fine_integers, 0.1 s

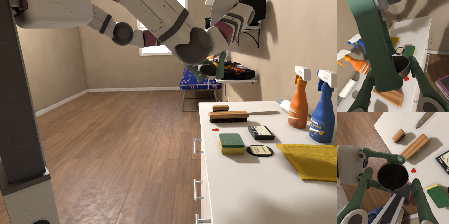R 515 -133 235, 22 43 -87, -9 -88 -46, 93. L 522 -124 211, -10 -88 -46, -97 19 -16, 73. Camera -143 -698 329, 60 75 -29, 77 -63 -4
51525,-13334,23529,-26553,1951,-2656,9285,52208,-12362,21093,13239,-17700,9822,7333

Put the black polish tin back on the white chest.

51622,-13174,23009,-26527,1977,-2708,9285,52167,-12394,21136,13239,-17709,9826,6394
